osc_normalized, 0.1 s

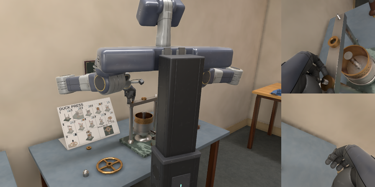R 560 -423 354, 0 1 -100, 100 0 0, 54, tips 15 12 124, 21 81 125, 4 81 125, -13 82 122, -27 84 110. L 453 -8 303, 3 0 -100, -80 60 -2, 18, tips 16 -22 107, 18 -64 108, 6 -45 65, -10 -43 58, -22 -41 52. Base. Camera -752 391 740, 90 -34 -28, -35 -94 2

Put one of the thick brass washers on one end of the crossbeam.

[0.000, 0.000, 0.000, 0.000, 0.000, 0.000, -0.12, 0.000, 0.000, 0.000, 0.000, 0.000, 0.000, 0.000, 0.000, 0.000, 0.000, 0.000, 0.000, 0.000, 0.000, 0.000, -0.001, 0.000, 0.007, 0.000, 0.000, 0.000, 0.55, -0.001, 0.006, 0.001, -0.001, -0.007, 0.001, 0.000, 0.000, 0.000, 0.000, 0.000, 0.000, 0.000, 0.000, 0.000, 0.000, 0.000, 0.000]
